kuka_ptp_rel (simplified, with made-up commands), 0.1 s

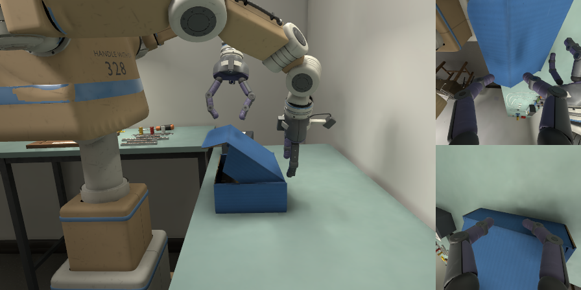R joints 95 -5 -131 48 -35 43 -105, 497 -21 83, -6 40 -91, -3 -91 -40, 51, tips 0 -34 146, 0 34 147. L joints 110 15 -102 102 -53 21 7, 352 5 210, -8 -42 -90, 100 0 -8, 51, tips 0 35 146, 0 -33 147. Torso joints 556. Base. Camera 382 -760 320, -8 97 -24, 100 7 -5

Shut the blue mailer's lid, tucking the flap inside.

R: PTP_REL {A1 -0.30, A2 0.22, A3 0.20, A4 0.63, A5 0.10, A6 -0.78, A7 0.02}
R: GRIP(50.3)
R: SET_thumb({thumb_x 0.0, thumb_y 1.4, thumb_z 0.0})
R: SET_index({index_x 0.0, index_y -1.1, index_z 0.0})
L: PTP_REL {A1 -0.27, A2 0.17, A3 -0.05, A4 0.54, A5 0.11, A6 -0.50, A7 0.16}
L: GRIP(51.5)
